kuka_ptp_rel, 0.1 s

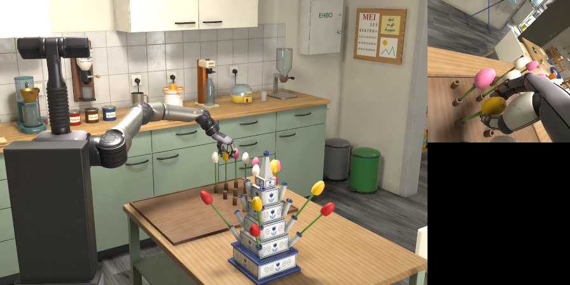R joints 107 10 -65 58 29 -52 68, 494 -572 173, 11 -4 -99, -37 -93 0, 24, tips 13 19 104, 20 55 105, 5 56 105, -8 34 51. Torso joints 822. Base. Camera -1532 -477 833, 96 -2 -28, -2 -100 -1

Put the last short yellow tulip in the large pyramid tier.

PTP_REL {A1 1.22, A2 -0.23, A3 -0.47, A4 0.29, A5 -0.35, A6 -0.73, A7 -0.57}
GRIP(9.4)
SET_ring({ring_x 0.0, ring_y 1.0, ring_z -0.6})
